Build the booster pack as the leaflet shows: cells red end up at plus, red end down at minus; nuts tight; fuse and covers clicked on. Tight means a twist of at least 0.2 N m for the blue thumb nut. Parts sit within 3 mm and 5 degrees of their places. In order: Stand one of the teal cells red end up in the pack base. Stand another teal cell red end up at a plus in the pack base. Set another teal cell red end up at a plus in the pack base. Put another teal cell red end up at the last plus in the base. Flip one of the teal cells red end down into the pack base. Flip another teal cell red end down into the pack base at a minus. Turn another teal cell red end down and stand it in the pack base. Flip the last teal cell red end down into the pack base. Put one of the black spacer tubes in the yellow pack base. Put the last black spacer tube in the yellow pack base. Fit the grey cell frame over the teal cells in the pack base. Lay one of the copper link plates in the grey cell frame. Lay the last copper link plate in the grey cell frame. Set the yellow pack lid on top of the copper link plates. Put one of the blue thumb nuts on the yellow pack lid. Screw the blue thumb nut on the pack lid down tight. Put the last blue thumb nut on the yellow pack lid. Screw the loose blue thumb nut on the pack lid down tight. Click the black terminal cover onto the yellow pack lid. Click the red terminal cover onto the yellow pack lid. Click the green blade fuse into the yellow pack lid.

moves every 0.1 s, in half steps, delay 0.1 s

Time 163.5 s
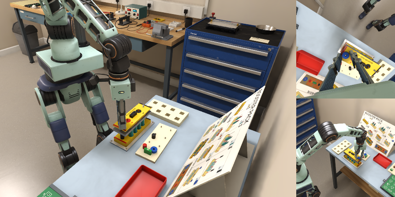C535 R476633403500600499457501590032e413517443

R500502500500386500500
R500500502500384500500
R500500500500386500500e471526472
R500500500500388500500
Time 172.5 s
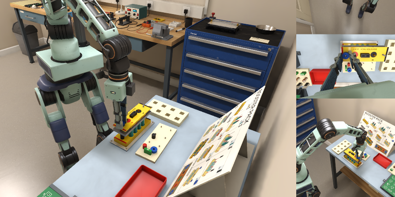C535 R476634403500600499551501586024e422512450

R500500500500614500500
R500500500500604500500
R500500500500596502500e520496514
R500500500500576502500
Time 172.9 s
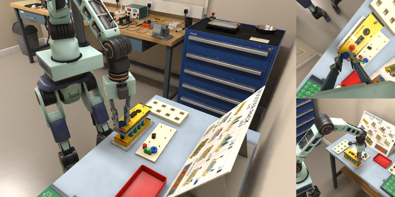C535 R476634403500600499598501521024e427511454

R500500500500560500500
R500500500500554500500
R500500500500552500500
R500500500500552500500
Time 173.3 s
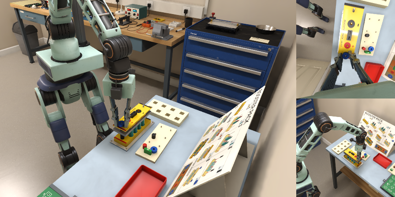C535 R476634403499600499597500475024e430511456

R500500500500552500500
R500500500500552500500
R500500500500554500500
R500500500500554500500
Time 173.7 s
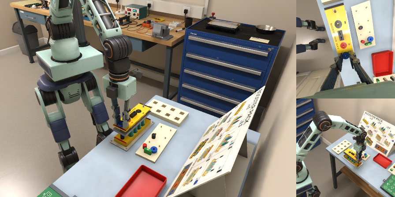C535 R476634403499600499580500440024e433511459

R500500500500550500500
R500500500500538500500
R500500500500488500500
hold
